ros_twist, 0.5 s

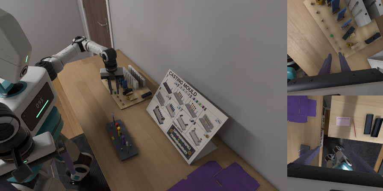R 320 -300 313, 0 0 -100, -82 -57 0, 128. L 371 340 99, 0 -1 -100, 99 17 0, 29. Base. Camera 599 -490 822, -4 74 -67, 100 6 0

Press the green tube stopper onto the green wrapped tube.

right_twist: {linear: {x: 0.000, y: 0.000, z: 0.000}, angular: {x: 0.00, y: 0.00, z: 0.00}}
right_gripper: {position: 0.128}
left_twist: {linear: {x: -0.035, y: 0.151, z: -0.080}, angular: {x: 0.00, y: 0.00, z: 0.00}}
left_gripper: {position: 0.029}
cmd_vel: {linear: {x: 0.000, y: 0.000}, angular: {z: 0.000}}
